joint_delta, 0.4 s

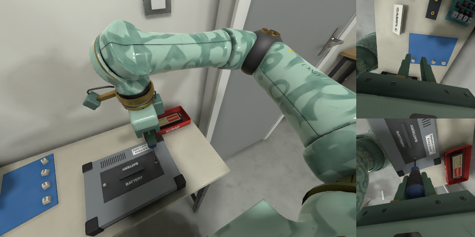R joints 104 25 -82 116 141 -126 -128, 400 -72 201, 1 -6 -100, 99 -11 1, 29. L joints 80 71 -60 113 133 -127 -4, 444 364 169, 1 -2 -100, 100 0 1, 24. Torso joints 269. Base. Camera 166 -36 504, 61 -31 -73, -45 -89 0

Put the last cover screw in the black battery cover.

R561507427489487604777471 L501499500499501499501500 B500500500
